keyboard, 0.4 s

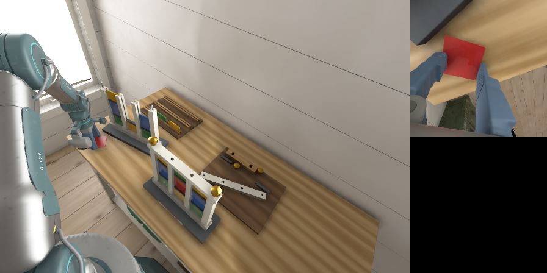R -434 746 579, 1 100 -6, 19 -6 -98, 61. Base. Camera 1500, 8 73 68, 99 -11 0

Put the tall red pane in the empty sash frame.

> r6 z18
